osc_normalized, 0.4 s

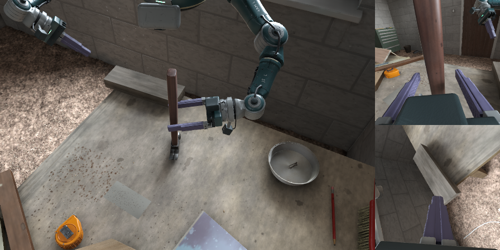R 324 -169 172, -37 57 -73, 54 -51 -67, 0. L 434 230 162, 47 -87 -16, -88 -48 1, 71. Camera 902 518 793, -56 -29 -77, -46 89 1

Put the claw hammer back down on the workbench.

[0.000, 0.000, 0.000, 0.000, 0.000, 0.000, 1.00, -0.016, 0.022, 0.002, -0.006, 0.000, -0.144, -0.79]
